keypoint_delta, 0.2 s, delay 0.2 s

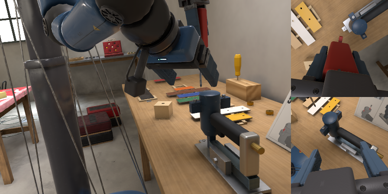R 80 87 451, 45 64 63, 81 0 -58, 79. L 150 7 674, 10 99 -7, -58 0 -82, 46. Base. Camera 328, -3 25 97, 99 11 0

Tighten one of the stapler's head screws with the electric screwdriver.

R500500500496500502503500497 L528492450506500508494500492 B500500500
